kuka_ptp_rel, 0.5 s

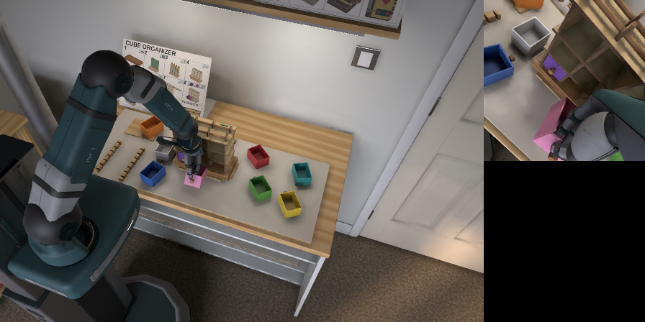R joints -73 37 116 17 -19, 181 416 133, 6 -46 -88, 0 88 -47, 0, tips 15 40 123, 22 53 125, 5 55 125. Torso joints 758. Base. Camera 571 -250 1108, -19 62 -76, 94 33 3

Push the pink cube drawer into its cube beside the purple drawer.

PTP_REL {A1 -2.89, A2 3.78, A3 12.36, A4 -37.51, A5 8.07}
SET_middle({middle_x -0.1, middle_y -0.7, middle_z -0.9})
